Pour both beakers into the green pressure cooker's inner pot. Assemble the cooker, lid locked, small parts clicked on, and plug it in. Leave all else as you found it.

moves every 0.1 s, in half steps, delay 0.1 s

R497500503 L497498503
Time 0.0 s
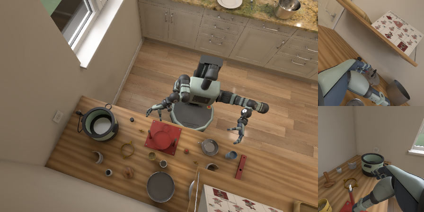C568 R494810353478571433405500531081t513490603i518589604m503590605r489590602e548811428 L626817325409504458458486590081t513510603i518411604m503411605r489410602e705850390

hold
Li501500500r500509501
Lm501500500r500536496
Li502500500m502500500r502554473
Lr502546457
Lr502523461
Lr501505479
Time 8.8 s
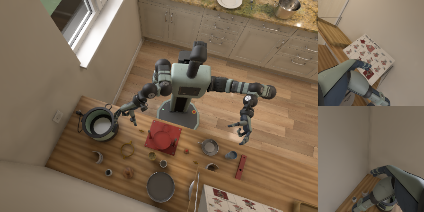C568 R463722317487571431402500518081t513489603i520589604m505590605r491534555e508724399 L597730306415504447447486583081t513511603i520411604m505411605r492466555e668762381

L493508499498502493500t500498501i500504501m500502500
L484520492494504485500t500495501i500508501m500505500
L473536485489508475500t500492501i500511501m500508500
R497504500t500502501i500496501m500498500 L463548485486512467500t500490501i500511500m500510500
R499516492500498500500t500505501i500492501m500495500 L453566484483516458500t500489500i500510500m500511500
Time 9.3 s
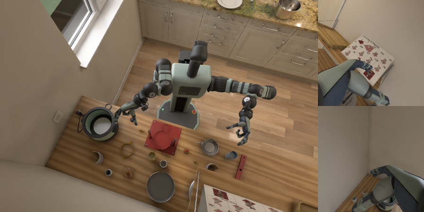C568 R463722318487571431402500518081t513489603i520589604m505590605r491534555e508724399 L595734305415510449448494585076t513506604i520419606m505415605r492466555e668763380

R501532480500494500500t500508501i500489501m500492500 L442580486482518449500t500489500i500511500m500512500
R500554459503490497500t500510501i500489500m500490500 L433592486481518445500t500489500i500510500m500512500
R500572440504486495500t500511500i500490500m500489500 L425596490479518444500t500494500i500504500m500510500
R498586421507484495500t500511500i500489500m500488500 L422596490478520445500t500496500i500503500m500505500
R500592412509482495500t500511500i500490500m500488500 L424592489479520444500t500496500i500502500m500503500e469506453
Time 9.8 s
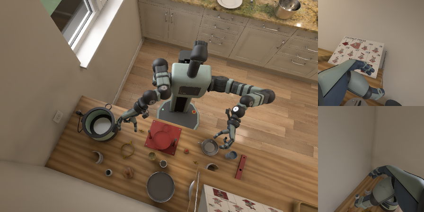C568 R464732309492572432401501512064t513500605i520575605m505579605r491534555e502724398 L580756301419540457466528590045t513491605i520434605m505432605r492466555e666766374

R503596409512478495500t500506500i500496500m500490500 L426586488479520444500e461504450
R505600416511474493500t500504500i500497500m500495500 L428580487478520445500t500496500i500503500m500503500e454500449
R509606430506468492500t500504500i500498500m500497500 L430576484478520445500t501484497i499509498m500509498r500500498e451498449
R516610443502464491500 L431576479478520445500t500499500i500501500m500501500r500500501
R520614454498462493500t500504500i500497500m500497500 L432576475478520445500i500498500m500498500r500500501
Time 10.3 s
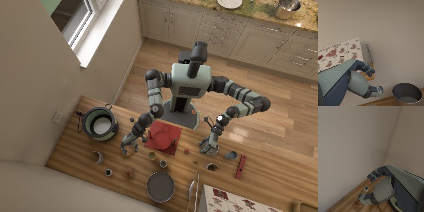C568 R466756288508578438400505494043t513510605i520566605m505566605r491534555e492730386 L564778297436566459499552586038t513486605i520436605m505436605r492466555e656767362

R523620457495464493500t501516498i499491499m500491498r500500498 L436576468478520445500i501495501r500500501
R524620455494468495500t500501500i500499500m500499500r501500500 L439578457478520445500
R527620452493474496500i500502500m500502500r500500501 L442582451478520445500
R525618448491482498500i501505500r500500501 L444586446478520445500
R522614443490488500500 L446586440477520447500e412522458
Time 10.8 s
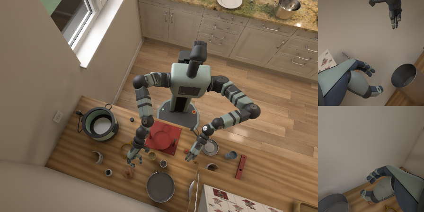C568 R473789274532575442408510462032t513517604i519562605m505562605r492534555e476738380 L546801286469583453545556569037t513486605i520436605m505436605r492466556e639767350

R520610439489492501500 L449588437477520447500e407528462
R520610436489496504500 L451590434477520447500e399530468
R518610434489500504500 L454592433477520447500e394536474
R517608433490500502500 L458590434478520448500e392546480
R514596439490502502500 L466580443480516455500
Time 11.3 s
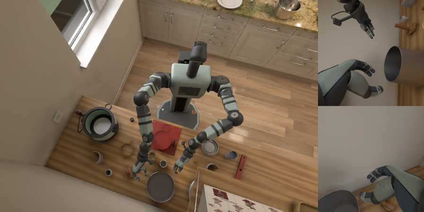C568 R478819257535571438411505456038t513514605i520564605m505565605r492534555e477756362 L534825268500579439579538549037t513486605i520436606m505436605r492466556e614773341

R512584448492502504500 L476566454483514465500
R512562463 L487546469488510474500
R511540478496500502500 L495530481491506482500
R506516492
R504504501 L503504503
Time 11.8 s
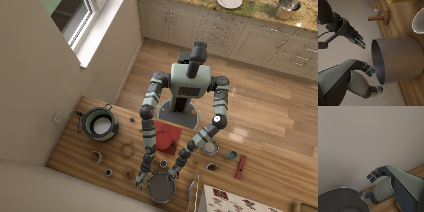C568 R480839244533568434410501456038t513514605i520564605m505565605r492534555e485776350 L528840256515568428592517535037t513486605i520436606m505436605r492466556e595782340

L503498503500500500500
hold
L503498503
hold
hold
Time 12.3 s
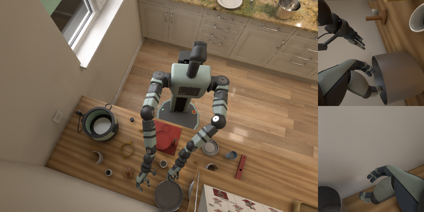C568 R481840244533567434410501456038t513514605i520564605m505565605r492534555e485777350 L528841256516568428592516535037t513486605i520436606m505436605r492466556e595783340

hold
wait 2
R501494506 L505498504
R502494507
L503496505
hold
